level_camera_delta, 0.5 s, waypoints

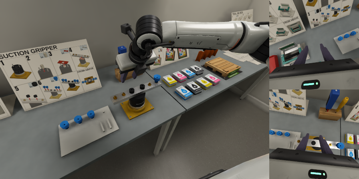R -27 320 414, -23 86 45, 88 0 47, 47. L -513 310 144, -13 84 53, 97 0 24, 55. Base. Camera 522, 0 69 72, 100 0 0

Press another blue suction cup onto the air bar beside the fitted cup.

R337571435501464500500 L500500500 B500500500
